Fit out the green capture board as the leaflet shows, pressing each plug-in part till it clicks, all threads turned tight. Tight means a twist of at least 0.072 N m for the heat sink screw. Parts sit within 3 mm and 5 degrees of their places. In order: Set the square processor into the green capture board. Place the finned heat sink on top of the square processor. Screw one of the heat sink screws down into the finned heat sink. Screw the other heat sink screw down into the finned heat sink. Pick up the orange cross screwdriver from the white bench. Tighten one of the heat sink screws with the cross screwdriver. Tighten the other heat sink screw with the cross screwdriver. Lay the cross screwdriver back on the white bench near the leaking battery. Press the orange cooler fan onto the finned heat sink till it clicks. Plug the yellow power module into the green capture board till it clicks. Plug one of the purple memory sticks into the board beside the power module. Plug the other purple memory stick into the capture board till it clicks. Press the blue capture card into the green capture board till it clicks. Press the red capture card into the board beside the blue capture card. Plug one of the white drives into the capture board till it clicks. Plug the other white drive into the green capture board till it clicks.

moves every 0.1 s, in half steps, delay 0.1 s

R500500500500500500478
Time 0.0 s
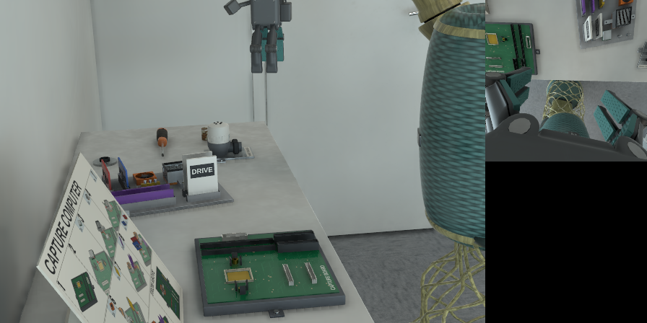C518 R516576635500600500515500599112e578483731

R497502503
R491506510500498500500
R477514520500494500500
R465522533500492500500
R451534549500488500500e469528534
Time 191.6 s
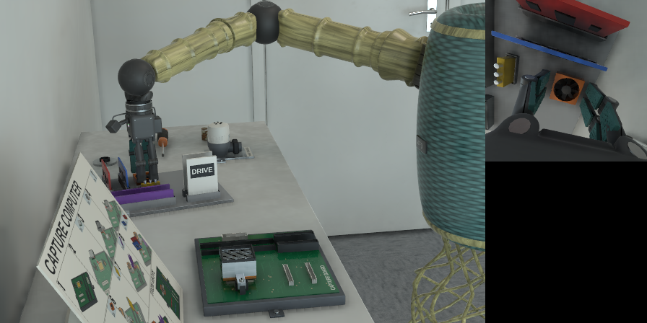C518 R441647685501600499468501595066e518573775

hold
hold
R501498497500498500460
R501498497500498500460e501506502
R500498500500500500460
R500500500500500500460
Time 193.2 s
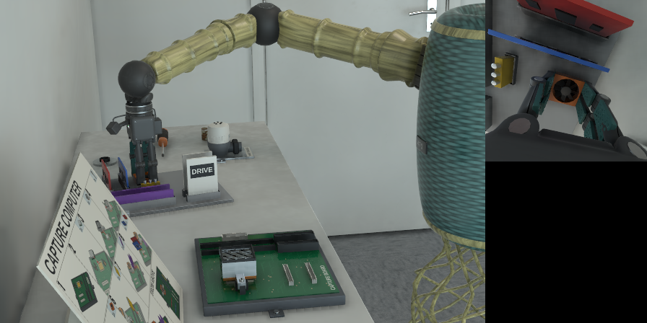C518 R441648685500600499468501595049e518574775

R506454485500502500500e501484496
R515444469e495480487
R527444442502502499500e489472474
R536448415500502500500e482468460
R545458398500504500500e475472447
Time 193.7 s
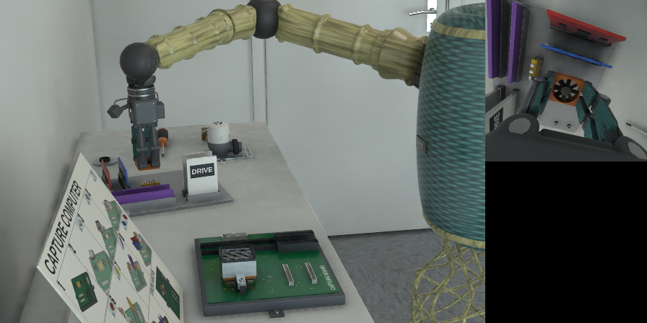C518 R444636678500600499469501595049e517568772

R549466390500504500500e473474440
R550474388500504500500e470476432
R550480388500506500500e471478429
R550484388500506500500e473480427
R550486388497504499500e475478422
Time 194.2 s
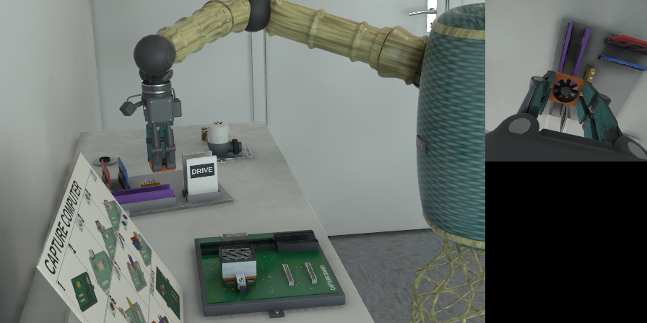C518 R458627646500600500474500596049e510561756

R551488385497504499500e476480419
R551488385500506500500e477486415
R550490388500506500500e479486410
R550496388498506501500e483486408
R552496387498506501500e486488405
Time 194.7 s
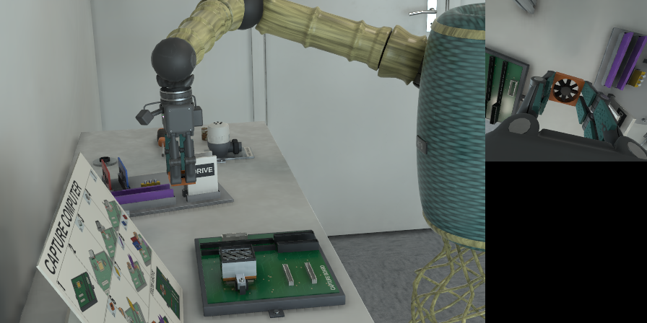C518 R471624615500600500478500598049e503556732

R552498387e489490402
R551498385500504500500e493494399
R551500385498506501500e498492395
R550504388498506501500e502496396
R551504389498504501500e505500397
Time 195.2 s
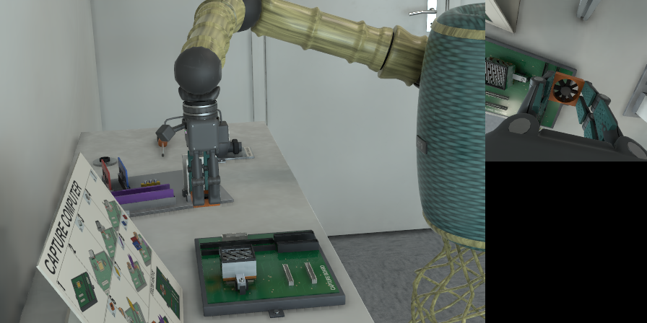C518 R483624586500600500483500599049e500553704

R548508393500504500500e509504397
R546510400500504500500e513504402
R541512412498504501500e513508415
R533512425e513508432
R527516442e511510445
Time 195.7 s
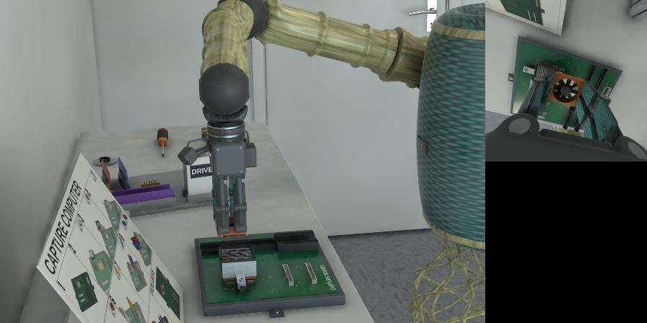C518 R496627556500600500487500599049e502554676

R519518457e507512459
R510518475
R505516490500502500500
hold
R501502502
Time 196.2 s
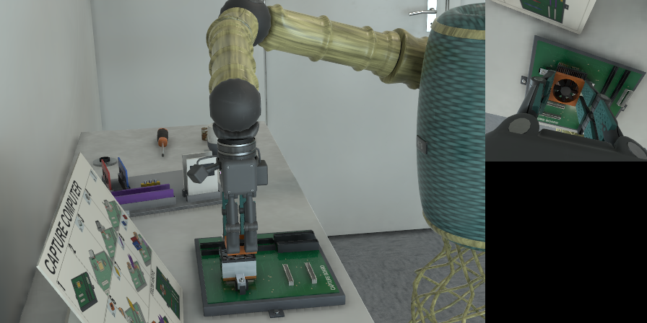C518 R500631547500600500488500599049e504556666

hold
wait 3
R501500502
R501502502
hold
hold
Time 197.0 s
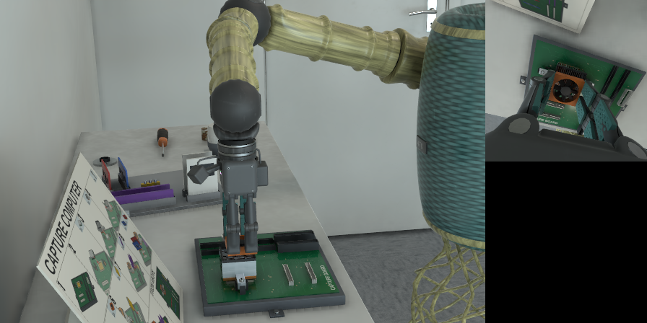C518 R500632548500600500488500599049e504557666

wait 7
R496500499
R492500501498500501500
R494504500
R498508501
R502510499
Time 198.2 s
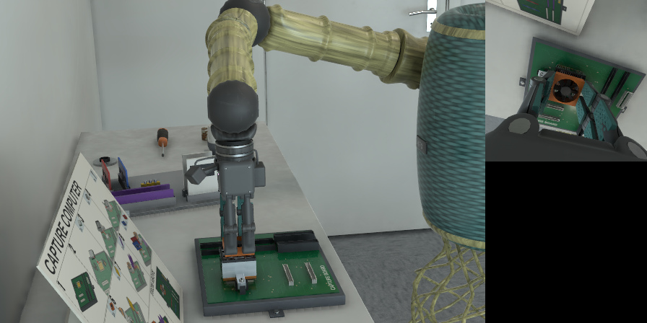C518 R499632548500600499488501599049e504557667

R502510499
R502512499e497510499
R502518499e496516499
R504520499
R504526499
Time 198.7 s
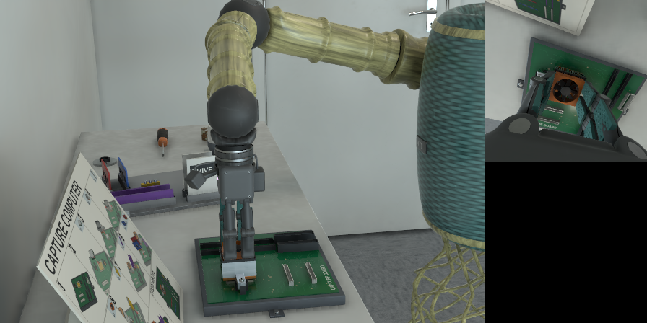C518 R498634548500600499488501599049e504558667

R504530499
R504532499
hold
R504532499
hold
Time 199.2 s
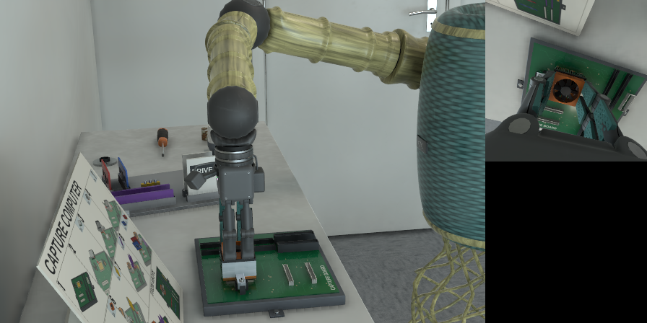C518 R498634548500600499488501599049e503558666

hold
R504520499
R504508499
R504502499e498506501
R504496499
hold
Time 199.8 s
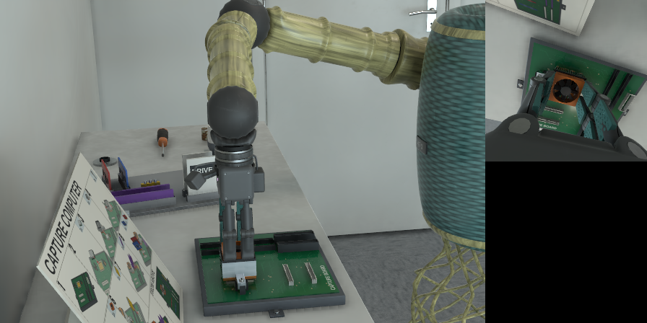C518 R498634548500600499488501599049e504558667

hold
hold
R504498499500498500513
hold
hold
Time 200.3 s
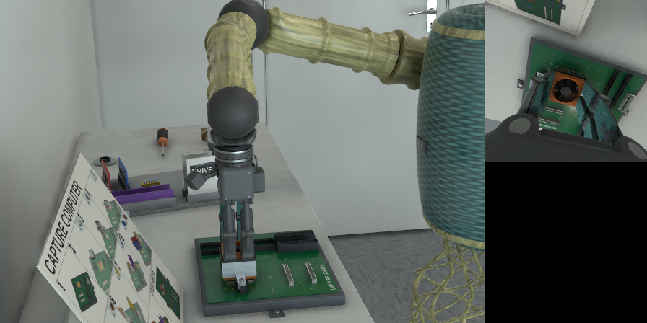C518 R498634548500600499488501599054e503558667

hold
R500502500
hold
hold
hold
R500488500
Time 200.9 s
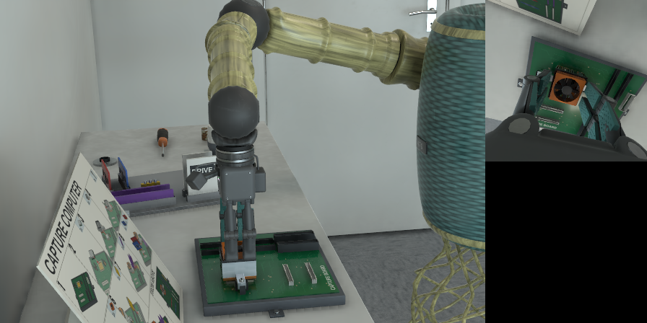C518 R499634548500600499487501599062e504558667

R499476504
R489470523
R476470548e490488546
R465474576502498499500e484494575
R456482593501496497500e485490590
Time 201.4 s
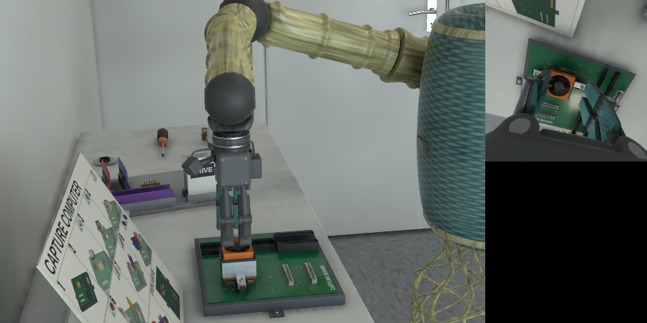C518 R496628553500600499487501599062e503555672

R451486604499494498500e486492600
R449488609500494500461e488498606
R447492611500494500500e492502604
R446494612502494499500e496504605
R447496611502494499500e500506599
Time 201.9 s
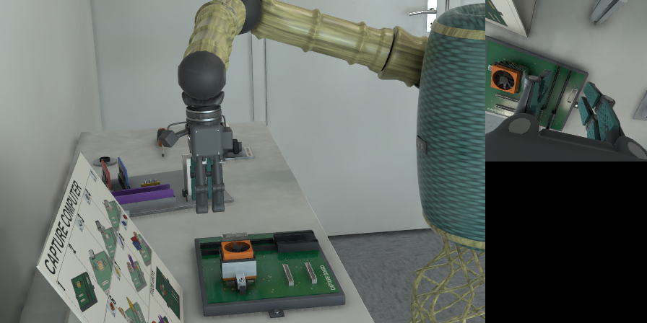C518 R485625578500600499483501599059e500554700

R447498609502494499500e504506598
R447502609502494499500e507510595
R447502611502494499500e511510593
R449504611500494500500e515512592
R447504609500494500500e517514587
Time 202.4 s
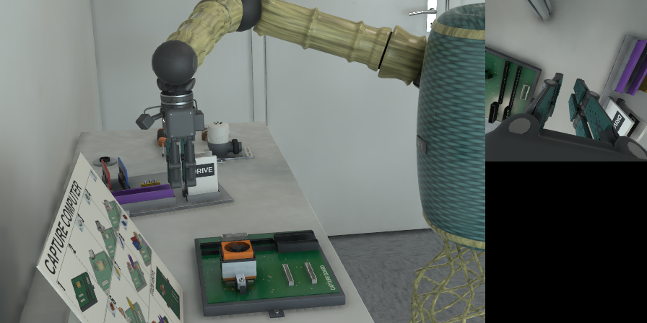C518 R471625609500600499477501597023e502556727

R447508609502494499500e520514582
R449512609502494499500e521518579
R452514606502494499500e521520573
R454516599e520518565
R459518584501496502500e518516553
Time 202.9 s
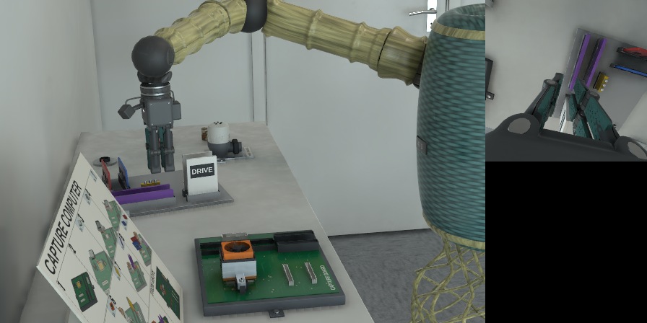C518 R456627642501600499471501596023e508561750

R467522569e515518543
R476524553e510516530
R483526537502498499500e507512521
R492524520e501514510
R498518505
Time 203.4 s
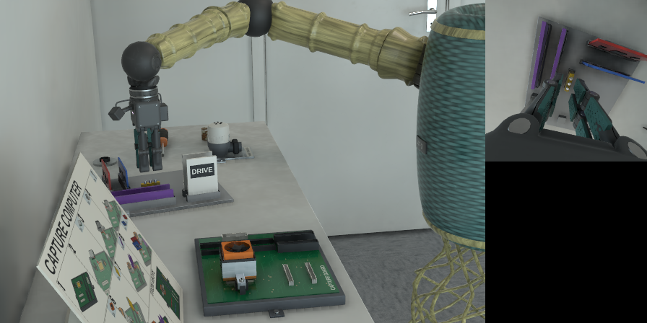C518 R447633660501600499468501595023e511566761

R499510498
hold
hold
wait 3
R501498497
hold
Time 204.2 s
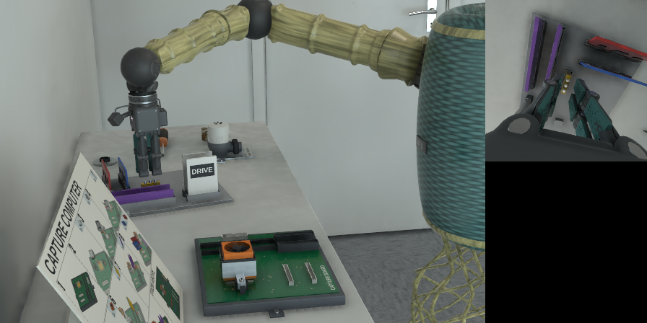C518 R447636661501600499468501595023e511567761

hold
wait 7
R500508500
R503516501
R503524501
R500530500
